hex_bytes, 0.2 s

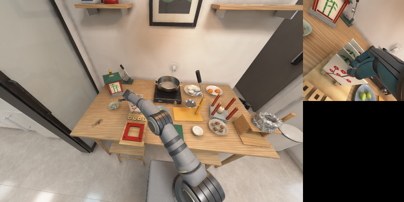R -147 629 585, 0 100 0, 10 0 100, 0, tips 13 34 104, 19 44 106, 7 44 105. Base. Head 6 46. Camera 788, 0 72 70, 100 0 0

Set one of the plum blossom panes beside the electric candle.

8007FA75B800800800FFF80F8337B57EE7D57E57F27DE7EA800800800800800
